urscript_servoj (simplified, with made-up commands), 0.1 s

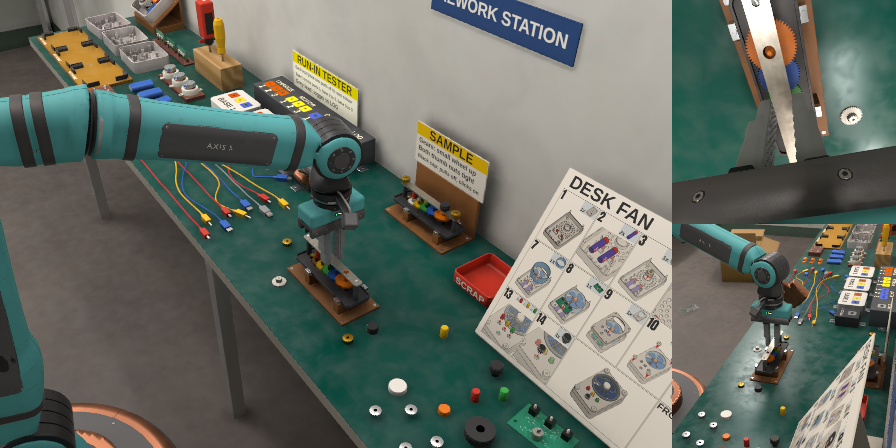R joints 28 0 108 0 72 -102, 573 -269 883, 0 0 -100, -96 26 0, 16. Camera -124 -869 1639, 61 52 -60, 64 -76 0
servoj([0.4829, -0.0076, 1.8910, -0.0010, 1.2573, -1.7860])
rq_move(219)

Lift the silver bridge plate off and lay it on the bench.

servoj([0.4809, -0.0061, 1.8522, -0.0004, 1.2946, -1.7841])
rq_move(254)
